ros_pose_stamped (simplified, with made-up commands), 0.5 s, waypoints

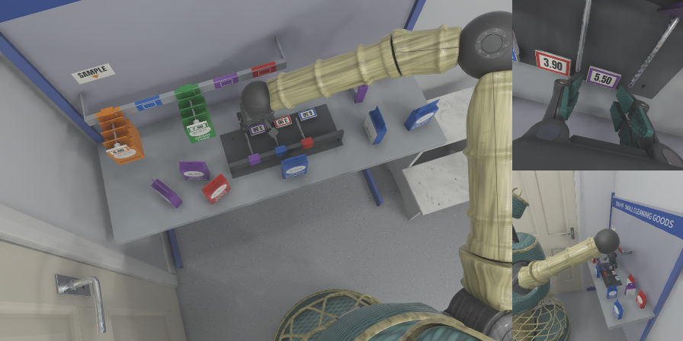R 778 -38 47, 28 -4 -96, 14 99 0, 59. Camera 257 143 1115, 33 -10 -94, -43 -90 -5
pose: {position: {x: 0.7783, y: -0.0377, z: 0.0470}, orientation: {x: 0.071, y: 0.987, z: -0.009, w: 0.141}}
gripper: {position: 0.0590}

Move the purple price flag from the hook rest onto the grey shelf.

pose: {position: {x: 0.7819, y: -0.0384, z: 0.0330}, orientation: {x: 0.070, y: 0.987, z: -0.008, w: 0.142}}
